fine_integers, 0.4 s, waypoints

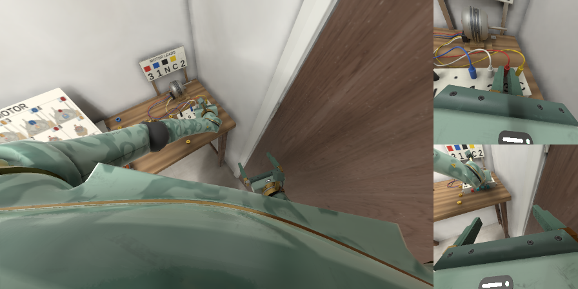R 309 -98 131, 84 42 -34, 49 -86 15, 110. L 612 198 57, 80 45 -39, 49 -87 0, 10. Base. Camera 89 11 673, 43 9 -90, 19 -98 0
30929,-9842,13127,-23258,-7491,-16946,11000,61195,19802,5738,-23262,-6056,-15429,1036,0,0,0

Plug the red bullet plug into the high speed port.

31090,-9812,13078,-23272,-7493,-16921,11000,61120,19781,4015,-23527,-6120,-15138,35,4,-2,0
